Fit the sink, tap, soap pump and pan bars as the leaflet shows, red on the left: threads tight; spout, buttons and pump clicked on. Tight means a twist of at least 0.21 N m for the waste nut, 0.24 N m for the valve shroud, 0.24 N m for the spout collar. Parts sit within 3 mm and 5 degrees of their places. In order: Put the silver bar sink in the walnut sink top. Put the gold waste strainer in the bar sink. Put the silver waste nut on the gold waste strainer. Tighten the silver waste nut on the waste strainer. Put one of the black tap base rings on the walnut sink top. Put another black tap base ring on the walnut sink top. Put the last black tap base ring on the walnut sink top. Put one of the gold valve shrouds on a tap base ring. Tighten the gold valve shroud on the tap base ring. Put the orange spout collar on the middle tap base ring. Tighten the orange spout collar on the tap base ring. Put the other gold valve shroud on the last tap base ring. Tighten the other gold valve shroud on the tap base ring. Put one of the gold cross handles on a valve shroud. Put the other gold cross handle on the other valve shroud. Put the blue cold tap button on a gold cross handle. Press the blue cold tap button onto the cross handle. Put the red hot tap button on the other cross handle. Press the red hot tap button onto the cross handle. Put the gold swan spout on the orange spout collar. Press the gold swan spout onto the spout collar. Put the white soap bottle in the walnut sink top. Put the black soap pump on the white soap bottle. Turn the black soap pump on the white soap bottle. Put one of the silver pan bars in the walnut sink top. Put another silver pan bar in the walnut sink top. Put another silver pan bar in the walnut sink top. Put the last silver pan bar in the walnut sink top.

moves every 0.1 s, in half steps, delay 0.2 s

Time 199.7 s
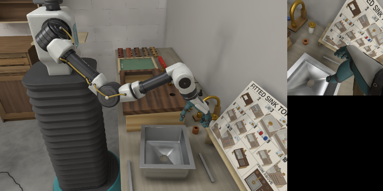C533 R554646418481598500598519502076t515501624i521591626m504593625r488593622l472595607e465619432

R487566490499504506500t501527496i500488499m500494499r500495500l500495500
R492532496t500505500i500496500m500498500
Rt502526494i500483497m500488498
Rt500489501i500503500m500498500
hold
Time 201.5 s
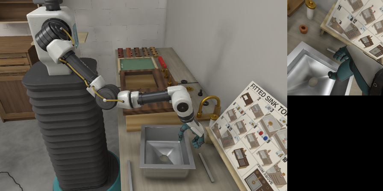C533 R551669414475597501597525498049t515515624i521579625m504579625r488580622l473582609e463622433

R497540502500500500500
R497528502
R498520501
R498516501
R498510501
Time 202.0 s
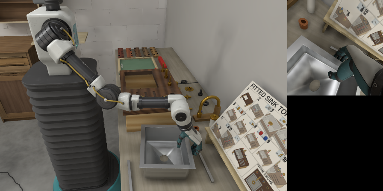C533 R551680414474597501597526498049t515515624i521579625m504579625r488580622l473582609e463623435

R497502502
hold
hold
hold
Rt500506500i500495500m500496500r500495500l500495500
hold
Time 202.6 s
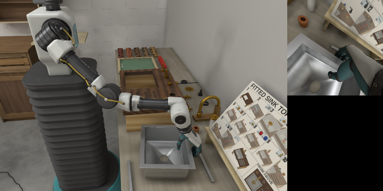C533 R551683414474597501597526498049t515515624i521579625m504579625r488580622l473582609e463622435

Ri500495500m500496500r500495500l500496500
Rt500504500i500495500m500496500r500495500l500495500
Ri500495500m500496500r500495500
Rt500503500i500495500m500496500r500495500l500495500
Rt499503500i500495500m500496500r500495500l500495500
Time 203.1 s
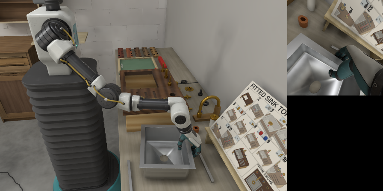C533 R551683414474597501597526498036t515521624i521572625m504573625r488572622l473575609e463622435

Rt499503500i500495500m500496500r500495500l500495500
Rt500503500i500495500m500496500r500495500l500495500
Rt500504500i500495500m500496500r500495500l500495500
Rt500504500i500495500m500496500r500495500l500495500
Rt500504500i500495500m500496500r500495500l500495500
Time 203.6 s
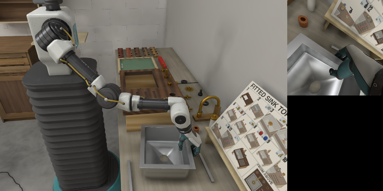C533 R551683414474597501597526498025t515525624i521564625m504567625r488565622l472567609e463622435

Rt500504500i500495500m500496500r500495500l500495500
Rt500504500i500495500m500496500r500494500l500495500
Rt500504500i500495500m500496500r500494500l500494500
Rt500504500i500494500m500496500r500494500l500494500
Rt500504500i500499499m500496500r500499499l500495500
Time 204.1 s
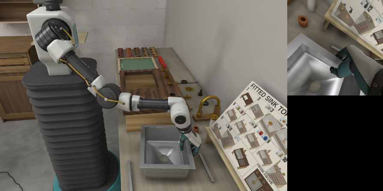C533 R551683414474597501597526498012t515531624i521557626m504561625r488556622l472559609e463622435

Rt500505500i500500499m500496500r500500499
Rt500505500i500501499m500496500
Rt500505500m500496500
Rt500505500m500501500
Rt500502500m500499500l501499500
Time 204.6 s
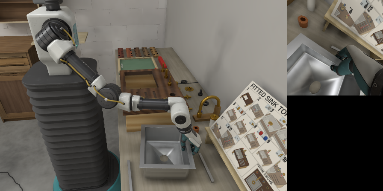C533 R551683414474597501597526498003t515538624i521556625m504556626r487555622l472553609e463622435

Rt502522490i499488495m500493496r501497499
Rt506541474i498476488m501486492r501494497l500499500
Rt510550458i498469482m501481489r501491496l501496499
Rt509549460m501482490
hold
Ri498471483l500498499
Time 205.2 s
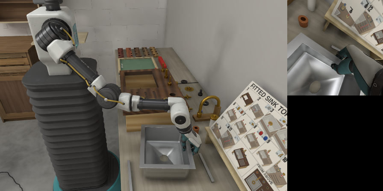C533 R551683414474597501597526499000t516543623i521554624m505554625r487554621l472552609e463622435

Rm500483491
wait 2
R498480501
R496466501
R490446497
R481432492498506501500
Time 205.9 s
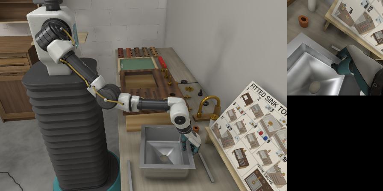C533 R551683414475597501597525499000t516543623i521554625m505555625r487554621l472552609e463623435

R466420481500514503500
R453404471500520507500t507548462i498468481m500482490r501496498l501500500
R444400462502522509500
R441402459502522509500t506547462i498466480r500499500
R440408460502522509500
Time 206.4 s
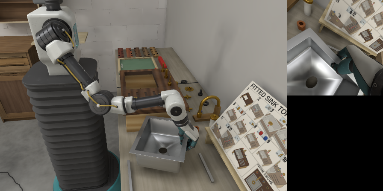C533 R545669411477597502597523491000t518544623i521557625m505555625r488549619l473550609e455627428

R440406460502524509500
R438406461504524509500
R438408461504524509500
R445416464504520509500
R453426468503518508500
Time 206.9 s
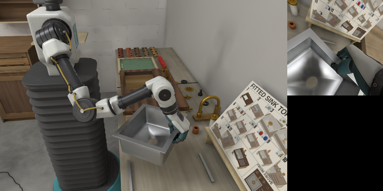C533 R531649401476597507593525473000t518544623i521557625m503554625r488550620l473550609e444623410

R465442477503514508500
R474456485503510508500
R485472494t505547463
hold
R496490501
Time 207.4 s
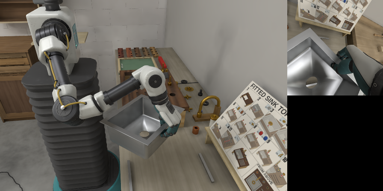C533 R521635394476596510588526460000t518544623i521557625m503554625r488550620l473550609e435611394

R496490501505502506500
R496490501506502508500
hold
R498490501506500508500t504547463i498466479m502483490
hold
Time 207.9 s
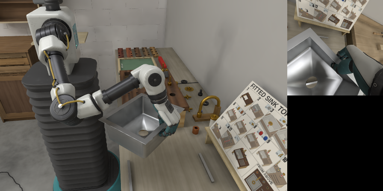C533 R520634393475596511587528459000t518544623i521557625m503554625r488550620l473550609e435610392

R497490502
hold
B500502503
B499508511
B497516524
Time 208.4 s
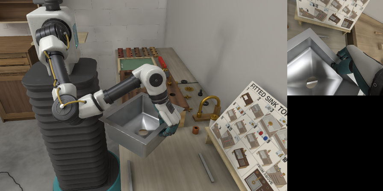C533 R520634393473596512587529460000t517544623i521557625m503554625r488550620l473550609e436610393

B495525537
B494534548
R496486508504500505500t504547464m502482489r500498500 B493541557
B491545565
R497490500 B490549571
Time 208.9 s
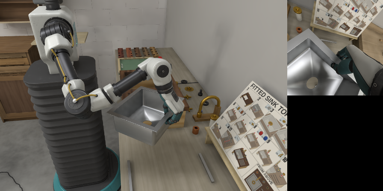C533 R526634411472596510590529467000t517543623i521556625m503554625r488550620l473550609e444611408

B489551575
B488554578
B488553578
R493490500t503546464i498466479r501497499 B489551574
R496492498504500505500 B490549570
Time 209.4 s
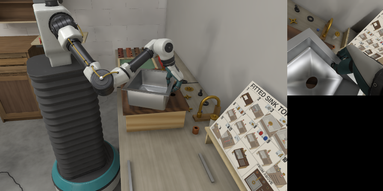C533 R535634478471596502595529494000t517543623i521556625m504554625r487550621l473550609e456610447

B491544563
B492538556
B494531545
B496524534
Rt502546464i498465478 B498515522
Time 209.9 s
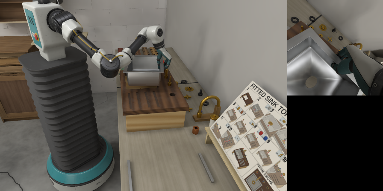C533 R526634537472596495594529518000t517543623i521556625m504554625r488549621l473550609e458609486

R499490498502500506500 B499506510
hold
hold
R494490499500500507500
hold
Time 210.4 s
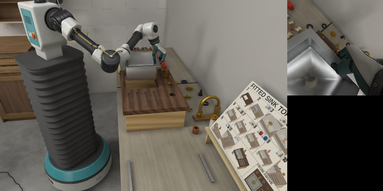C533 R521634553472596493593528525000t517543623i521556625m504554625r488549621l473550609e457609497

R491486504498500507500
R494488502
Rt501546465
hold
hold
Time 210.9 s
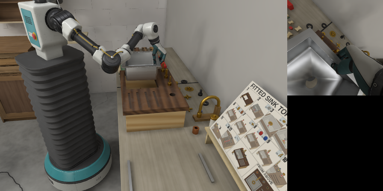C533 R521634553472596493592529525000t517543623i521556625m504554625r488549621l473550609e457610498

hold
R496508501502496509500
R494526502501490512500
R493534500501488512500
R493528500502490509500
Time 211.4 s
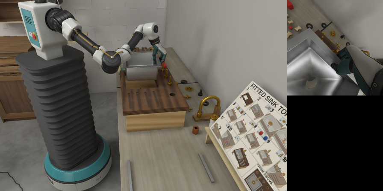C533 R521634552472596493592529525000t516543623i521556625m504554625r488550621l473550609e457610498

R495512496
R496500498500498507500
hold
hold
hold
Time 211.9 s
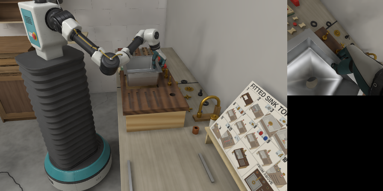C533 R520642553470595492589531532000t516543623i521556625m504554625r488550621l473550609e455612497

hold
R496490498
R495490496498500507500
hold
hold
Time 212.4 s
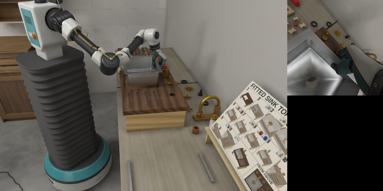C533 R520642553470595492589531532000t516543623i521556625m504554625r488550621l473550609e455612497

hold
R496506498
R494522499498502507500
R494532499
R496528501
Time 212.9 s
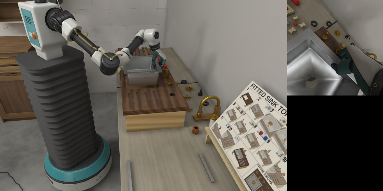C533 R520643552469595492589532532000t516543623i521556625m504554625r488550621l473550609e455612497

R497514500
hold
hold
hold
R497492500
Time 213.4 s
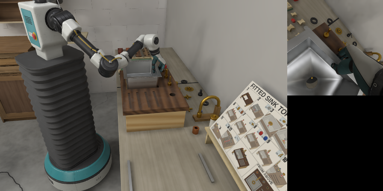C533 R520650553469595491589532531000t516543623i521556625m504554625r488550621l473550609e452616499

R497496500
R497500500
R497502500
R497502500
R497502500
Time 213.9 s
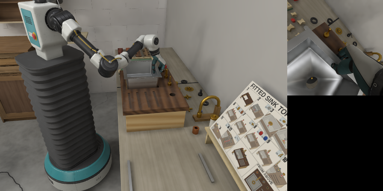C533 R520651553469595491589532531000t516543623i521556625m504554625r488550621l473550609e452617499

R496502498
R496502498
R497502500
R497502500
R496502501
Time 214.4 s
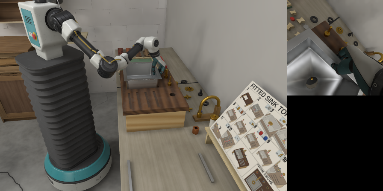C533 R520654553469595491589532531000t516543623i521556625m504554625r488550621l473550609e451618500

R497502500
R497502500
R496500498
R496500498
R497502500
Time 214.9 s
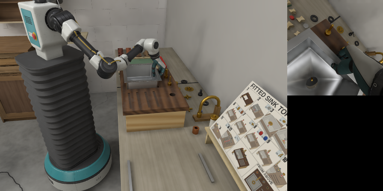C533 R520657553469595491589532531000t516543623i521556625m504554625r488550621l473550609e450620501

R497502500
R496502501
R496502501
R498490501
hold
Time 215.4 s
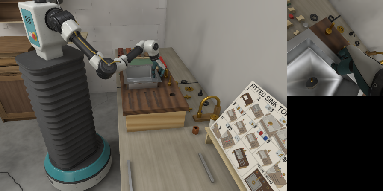C533 R520659553470595491590532531000t516543623i521555625m504554625r488550621l473550609e449621501

hold
R497490500
hold
hold
R494490499500500500500
